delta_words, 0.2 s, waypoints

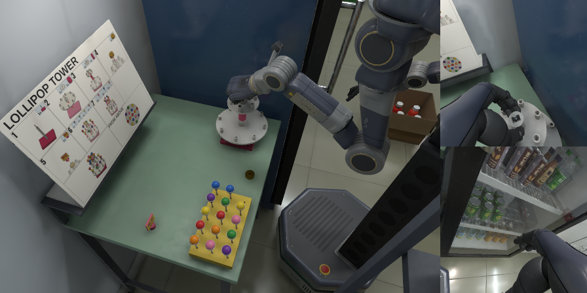R 551 842 885, 0 100 0, -66 0 75, 96, tips 15 -12 123, 21 106 124, 4 106 125, -13 107 122, -28 104 102. L 67 666 751, 13 92 38, 95 -1 -30, 20, tips 15 -29 124, 24 -64 125, 6 -64 125, -10 -43 56, -22 -41 51. Base. Camera 1652, -1 78 63, 100 1 0

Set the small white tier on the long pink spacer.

R right 0 tipaway 0t500500500i500500500m500500500r500500500 L down 11 near 1 tipaway 0 close 15t502478493i498510497m500511496r500501500l501501501
